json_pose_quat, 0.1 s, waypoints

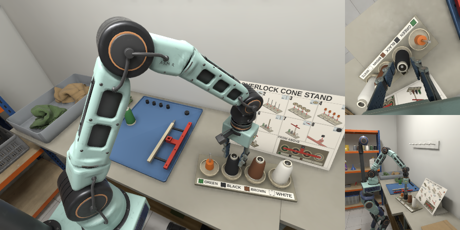R 342 -357 133, 0 0 -100, 44 90 0, 50. Base. Camera -94 -318 757, 67 29 -68, 29 -95 -11
{"arm": {"position": [0.342, -0.357, 0.133], "rotation": [0.000, -0.225, -0.974, -0.002], "gripper": 0.050}, "base": [0.000, 0.000, 0.000]}

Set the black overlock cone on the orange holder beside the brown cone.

{"arm": {"position": [0.343, -0.357, 0.134], "rotation": [0.000, -0.221, -0.975, -0.002], "gripper": 0.057}}
